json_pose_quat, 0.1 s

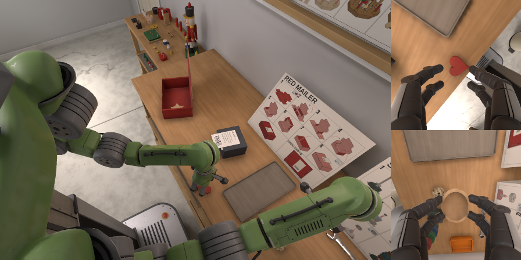R 589 -285 151, 0 0 -100, 100 0 0, 46, tips 18 -31 146, 18 31 146, -18 29 146, -18 -30 146. L 371 3 65, 0 0 -100, -82 -57 0, 48, tips 18 32 147, 18 -32 147, -18 -32 147, -18 32 147. Base. Camera 236 -253 870, 23 52 -82, 89 -45 -4
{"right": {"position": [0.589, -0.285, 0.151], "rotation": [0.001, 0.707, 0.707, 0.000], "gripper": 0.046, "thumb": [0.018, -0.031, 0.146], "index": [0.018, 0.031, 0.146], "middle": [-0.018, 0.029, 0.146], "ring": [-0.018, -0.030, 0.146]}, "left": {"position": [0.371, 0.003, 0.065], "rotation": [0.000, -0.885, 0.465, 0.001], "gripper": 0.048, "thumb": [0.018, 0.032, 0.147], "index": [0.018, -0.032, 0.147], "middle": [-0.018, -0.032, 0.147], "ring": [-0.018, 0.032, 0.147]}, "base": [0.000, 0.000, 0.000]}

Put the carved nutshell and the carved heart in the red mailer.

{"right": {"rotation": [0.001, 0.707, 0.707, -0.001], "gripper": 0.031, "thumb": [0.019, -0.021, 0.144], "index": [0.019, 0.015, 0.143], "middle": [-0.017, 0.015, 0.142], "ring": [-0.017, -0.016, 0.142]}, "left": {"position": [0.370, 0.002, 0.043], "rotation": [-0.001, -0.887, 0.462, 0.001], "index": [0.018, -0.033, 0.147]}}
